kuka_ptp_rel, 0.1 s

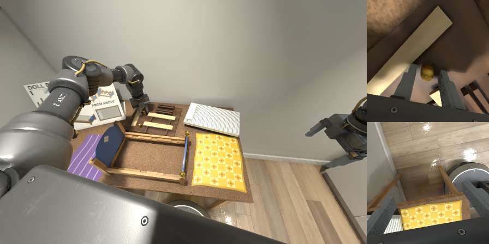R joints 128 54 -125 117 -78 17 47, 450 -397 243, 0 0 -100, -98 -18 0, 110. L joints 91 33 -126 56 -59 20 -19, 623 434 36, 0 0 -100, 68 -73 0, 36. Torso joints 725. Base. Camera 125 20 636, 62 16 -77, 26 -97 0

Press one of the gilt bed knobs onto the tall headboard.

L: PTP_REL {A1 -0.02, A2 -0.12, A3 -0.11, A4 -0.34, A5 -0.06, A6 0.28, A7 -0.17}
L: GRIP(0.1)
